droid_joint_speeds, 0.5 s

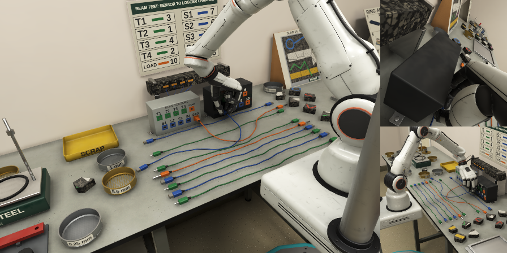R joints -15 31 100 -62 77 107, 625 13 47, 4 0 -100, -1 -100 0, 9, tips 21 51 176, 33 81 177, 9 81 178, -14 60 80, -31 60 72. Torso joints 468. Base. Camera -234 552 539, 80 -34 -49, -44 -90 -9

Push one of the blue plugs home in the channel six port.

[0.00, 0.03, -0.06, -0.01, 0.05, 0.00, 1.00, 0.000, 0.000, 0.000, 0.000, 0.000, 0.000, 0.000, 0.000, 0.000, 0.000, 0.000, 0.000, 0.000, 0.000, 0.000, 0.000, 0.000, 0.000, 0.000]
